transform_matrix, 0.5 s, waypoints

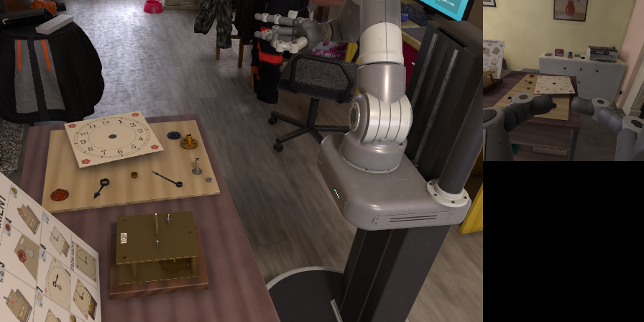R 212 -492 1111, 98 17 -8, 17 -98 1, 24, tips 0 -26 157, 30 124 157, 0 21 159, -30 124 157. Base. Camera 568 834 1640, -18 -79 -59, -98 17 7
matrix: 0.079 0.175 0.981 0.212 0.029 -0.984 0.173 -0.492 0.996 0.015 -0.083 1.111; gripper: 0.024; thumb: 0.000 -0.026 0.157; index: 0.030 0.124 0.157; middle: 0.000 0.021 0.159; ring: -0.030 0.124 0.157
base: 0.000 0.000 0.000

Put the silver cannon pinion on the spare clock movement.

matrix: 0.376 0.391 0.840 0.318 0.256 -0.915 0.311 -0.371 0.891 0.098 -0.444 1.022; gripper: 0.025; thumb: 0.000 -0.025 0.158; index: 0.030 0.125 0.156; middle: 0.000 0.023 0.160; ring: -0.030 0.125 0.156
